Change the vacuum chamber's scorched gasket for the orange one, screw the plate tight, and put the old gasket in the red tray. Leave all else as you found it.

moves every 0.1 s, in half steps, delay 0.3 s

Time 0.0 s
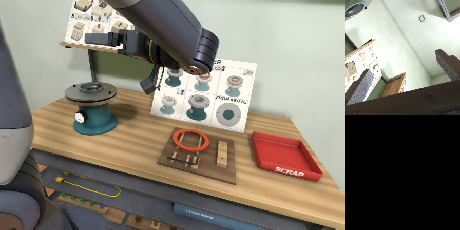C528 R463519369412507547453472417110e462463299

hold
B497505500
B491516500
B485527500
B484531500
B487525500
B494512500
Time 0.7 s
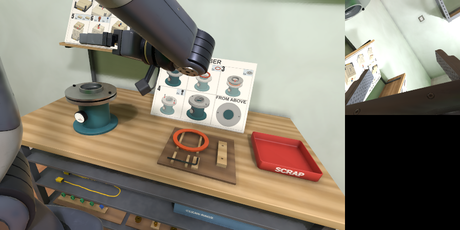C528 R459519367412507547453472417110e459463297

hold
hold
hold
hold
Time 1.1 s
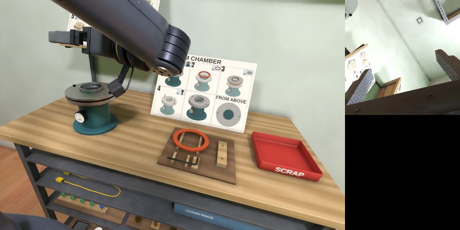C528 R449518362412507548452472417110e449463292

hold
hold
R512504498509502491460
R524512496517506479460
R538518494529508463460
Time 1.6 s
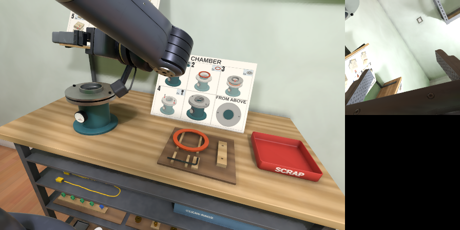C528 R450519363412507548453472417110e449463292

R547522493539506449460
R551524492545502438460
R551524492548496430460
R549522492545488426460
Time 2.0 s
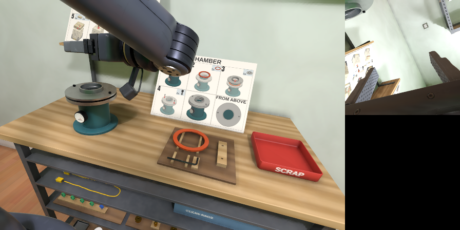C528 R455521362416515552446491416086e449463291

R547522493543482424460
R545522493543478424463
R543522493539472425500
R541520493535466426500
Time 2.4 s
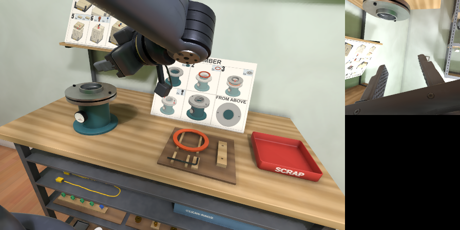C528 R466526360427536558459545421050e446462287

R541520493533462426500
R543520493531458426500
R542518495527454427500
R542518495523450428500
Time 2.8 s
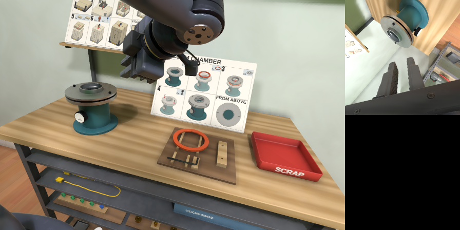C528 R476531359442557559511577437014e444462285

R541520493519448430500
R543520493516444433500
R541520493512440435500
R543520493510436436500
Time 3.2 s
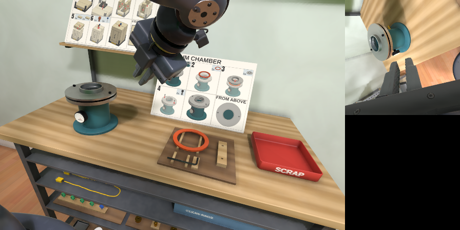C528 R485535357460573555570563467013e442462284

R545520493508434438500
R545522493503432439500
R547522493499432439500
R551522492497430444500
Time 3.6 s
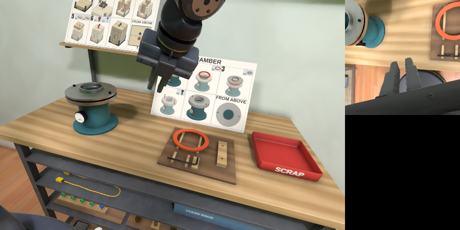C528 R495540356477585548597520512013e442462285

R553524492494428446500
R555526491490432451500
R551524492489440457500
R543518493491452469500
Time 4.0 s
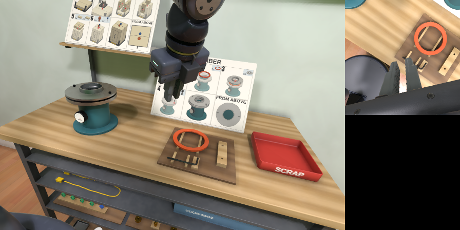C528 R506545354494591540577479560013e444462286

R532514495493468479500
R517508495494486489500
R504502497497496496500
hold
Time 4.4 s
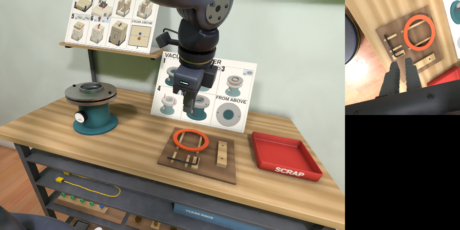C528 R517550352506594533533467588013e448463289

hold
hold
R500506500e500508500
R500520500e500520500
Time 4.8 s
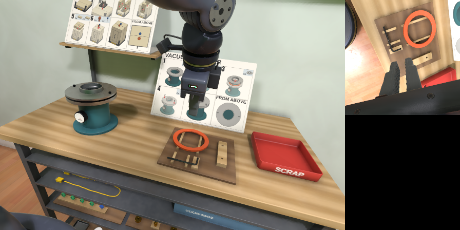C528 R519551352509595531525468591013e449463290

R500534500e500534500
R500544500e502542500
R500552500e502544502
R498550500e502542502
R498542500e500540500
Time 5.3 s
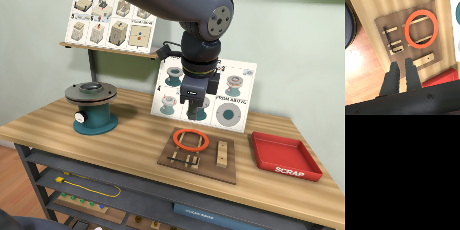C528 R519555352509595531525468591013e449467290

R500538500e500540500
R500538500e500540500
R500538500e500540500
R500540500e500540500
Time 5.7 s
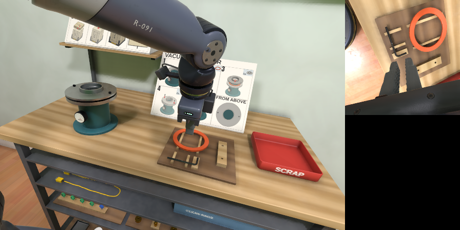C528 R519566352509595531525468591013e449476290

R500536500e500540500
R500538498e500540500
R500538498e500540500
R500534500e498540498
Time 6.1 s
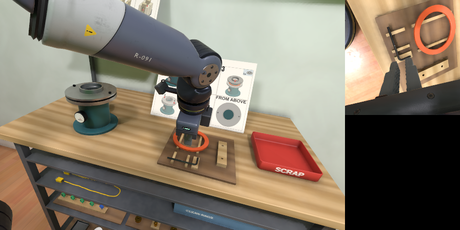C528 R519575352509595531525468591013e449485290

R500524500e495538497
R500512500
hold
hold
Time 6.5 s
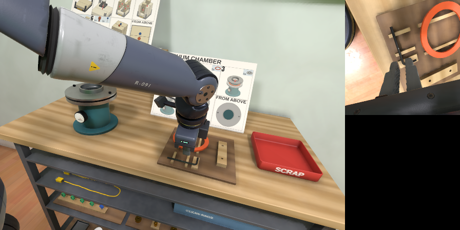C528 R519583352509595531525468591013e449494290

hold
hold
R491514506
R483528511
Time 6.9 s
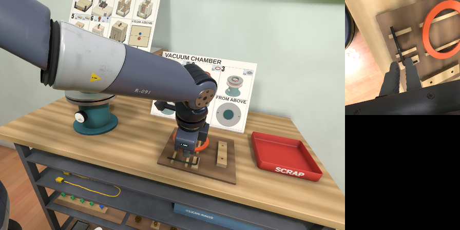C528 R519585352509595531525468591013e449497290

R480538513
R482540513
R488532512
R495524509
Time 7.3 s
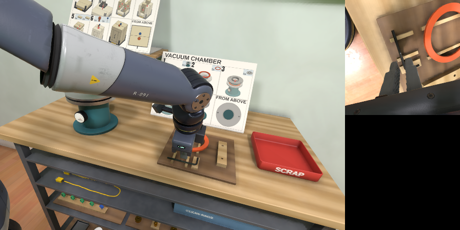C528 R517588353509595531525468591013e449497290

R499520506
R501520506
R501512504
hold
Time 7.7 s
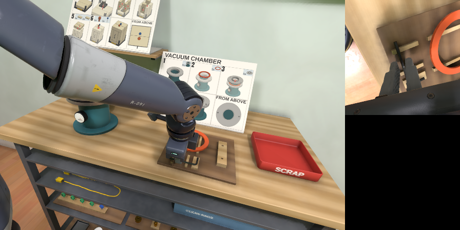C528 R515595356509595531525468591013e451497293

hold
hold
R500502500
hold
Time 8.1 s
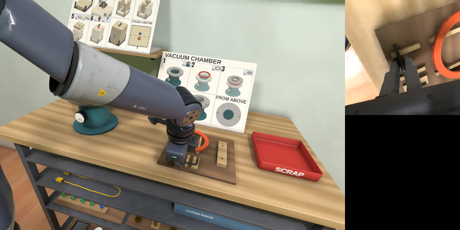C528 R515598357509595531525468591013e453498294

R500502500
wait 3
R500502500
hold
hold
R500504500500500502487
hold
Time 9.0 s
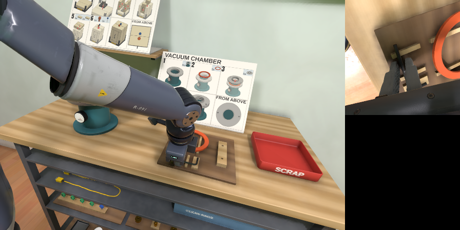C528 R515598357509595531525468591013e453498294

R500502500
hold
R498492502504506499500
R497476507508512501500
R492452515515522504500
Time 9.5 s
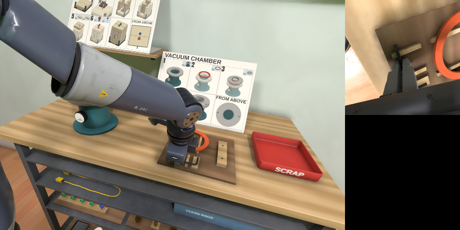C528 R515598357508595531526468591004e453498294

R484428527525536506500
R468414539533546515500
R452412552539552526500
R439416560540554536500
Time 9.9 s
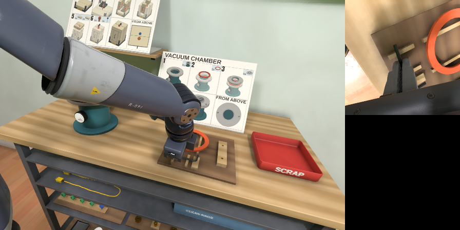C528 R514593358511593536535462586004e450497292

R427422566540552546500
R427428566537550553500
R435430561536548559500
R440430558535548565500
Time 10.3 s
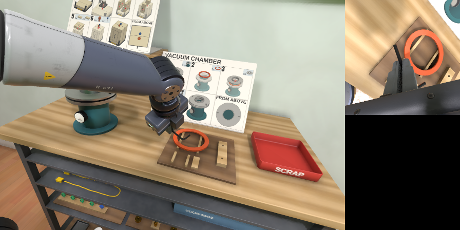C528 R504574369513582556570453553004e438495283

R446434553531546568500
R451438548528544573500
R458446543524542575500
R460452543518538578500
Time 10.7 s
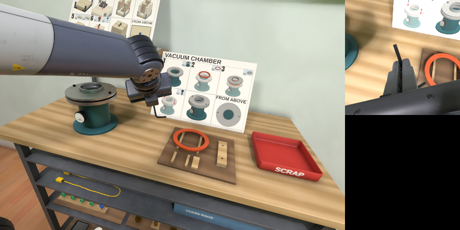C528 R489559383504568573598482510004e433495279

R458458541515534581500
R454468542511532583500
R450478542507530584500
R450500540501526583500
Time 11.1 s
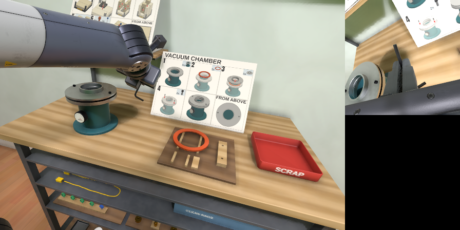C528 R480546393496553585590539480004e433495277

R455532533492520576500
R465550524487514561500
R478548514488508538500
R489532506491504520500
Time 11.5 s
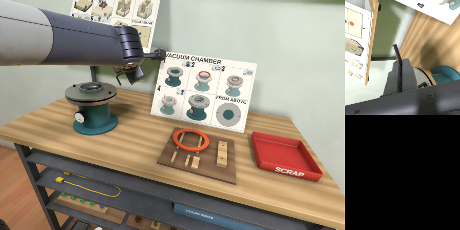C528 R469542402485542589543584467004e435495280

R494514501
hold
R500500498500500500500
hold
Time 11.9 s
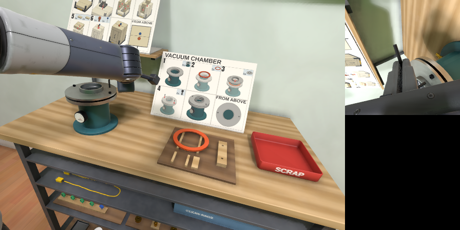C528 R463552406478544587511590458004e438495286

R500502502
R501510506500496498500
R499514508500494498500
R499514508
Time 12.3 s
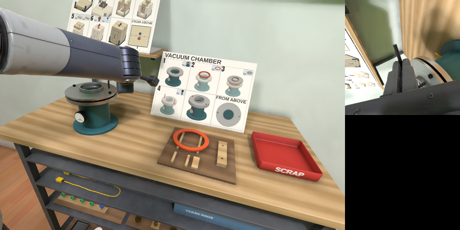C528 R463552406478544587510590457004e438495286

R499512504500498500500
R500510502
R502506498500506500500
R503504491500520500500
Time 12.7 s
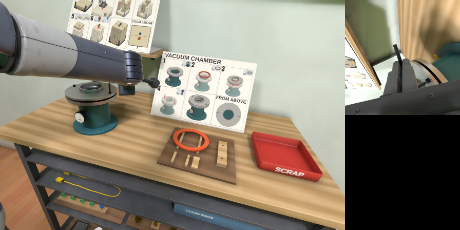C528 R463555408476544586512590458004e440496289

hold
R500502502500492500500
R497502509500480500500
R499502504500488500500
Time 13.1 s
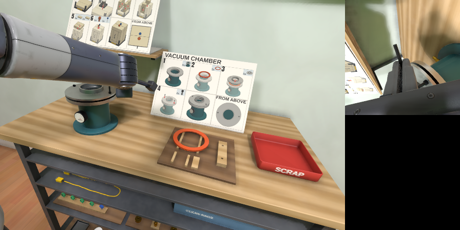C528 R463557407483544588509590457004e439495287

hold
hold
R499500504500490500500
R497502509500480500500
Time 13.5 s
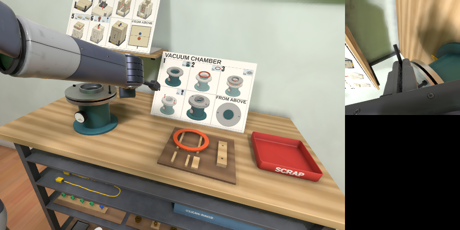C528 R463557408475544586513590457004e440496290

R494502513500468500500
R490502516502460498500
R487504518502456498500
R485504521502454498500
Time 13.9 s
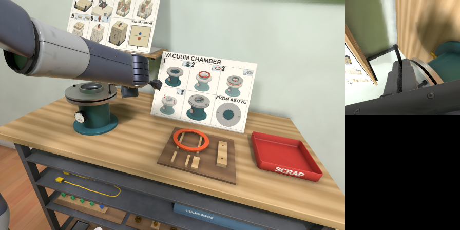C528 R462557409466544583516590459004e442496293

R483504521502452498500
R481504519504454497500
R478504518504456497500
R478504516504456497500
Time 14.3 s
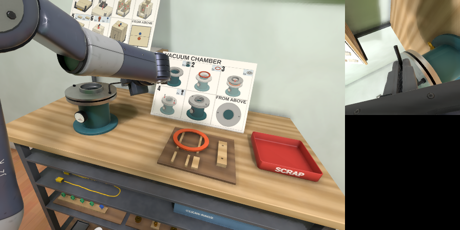C528 R460557412441544567528590466004e450500304

R478504512504456497500
R483504507504460497500
R494504503502486498500
R504502499502512498500
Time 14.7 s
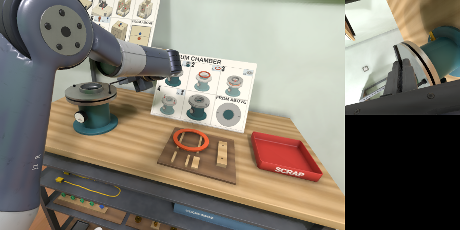C528 R455557415421544543538590478004e459507318

R506502497504514497500
hold
hold
hold
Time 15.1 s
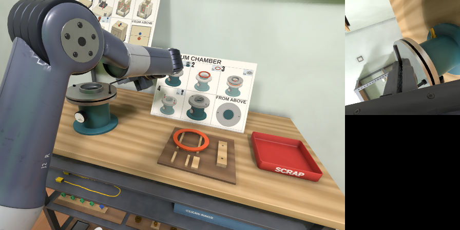C528 R454557416419544539540590481004e461510323

R500500500
R500498500
R500496500
R500492500
R502488500
R502486500
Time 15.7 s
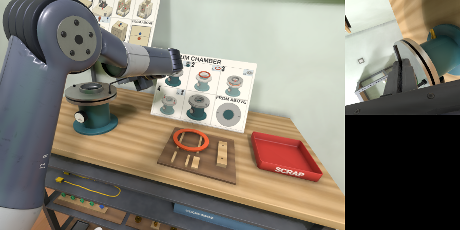C528 R454557416419544539540590481004e460509322

R500486500
R500486498
R500490498
R500496498
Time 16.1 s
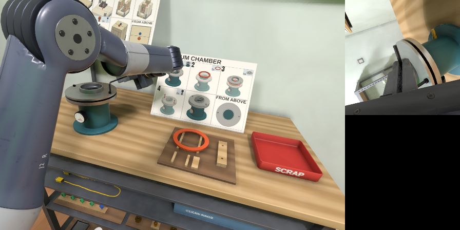C528 R455555416420544539540590481004e460509322

hold
hold
hold
hold
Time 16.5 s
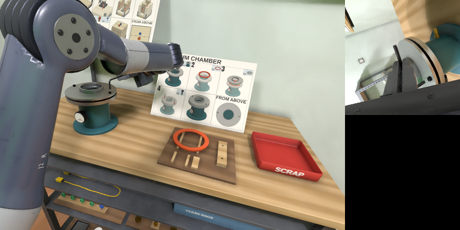C528 R455554416419544539540590481004e460509321

hold
R499498496
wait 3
R502488498496514499500
R498478500491526497500
R476480502495532497500
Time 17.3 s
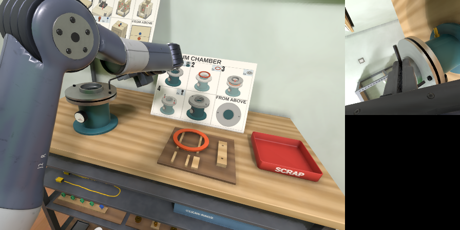C528 R455553416419544539540590481004e460508321

R453490507498536498500
R437494510500538498500
R431496509500540500500
R428498507500542500500
